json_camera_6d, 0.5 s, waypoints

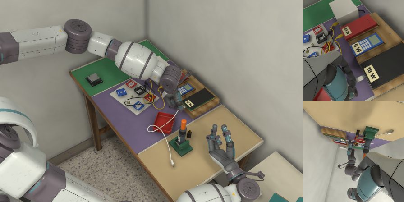R 267 110 1235, -10 -99 -3, -58 4 81, 12, tips 21 35 153, 23 81 155, 9 55 93. L 139 48 1578, 43 81 39, 49 16 -86, 0, tips 24 -49 134, 28 -65 136, 9 -56 79. Base. Camera 1234, 1 -68 -74
{"right": {"position": [0.267, 0.110, 1.235], "rotation": [0.805, -0.099, 0.585, -0.584, 0.039, 0.811], "gripper": 0.012, "thumb": [0.021, 0.035, 0.153], "index": [0.023, 0.081, 0.155], "middle": [0.009, 0.055, 0.093]}, "left": {"position": [0.139, 0.048, 1.578], "rotation": [0.762, -0.558, 0.328, 0.486, 0.159, -0.859], "gripper": 0.000, "thumb": [0.024, -0.049, 0.134], "index": [0.028, -0.065, 0.136], "middle": [0.009, -0.056, 0.079]}, "base": [0.000, 0.000, 0.000]}

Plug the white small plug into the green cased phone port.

{"right": {"position": [0.267, 0.110, 1.235], "rotation": [0.805, -0.099, 0.585, -0.584, 0.039, 0.811], "gripper": 0.012, "thumb": [0.021, 0.035, 0.153], "index": [0.023, 0.082, 0.155], "middle": [0.009, 0.055, 0.092]}, "left": {"position": [0.143, 0.046, 1.580], "rotation": [0.763, -0.558, 0.328, 0.486, 0.159, -0.859], "gripper": 0.001, "thumb": [0.025, -0.058, 0.129], "index": [0.030, -0.057, 0.131], "middle": [0.009, -0.056, 0.079]}, "base": [0.000, 0.000, 0.000]}
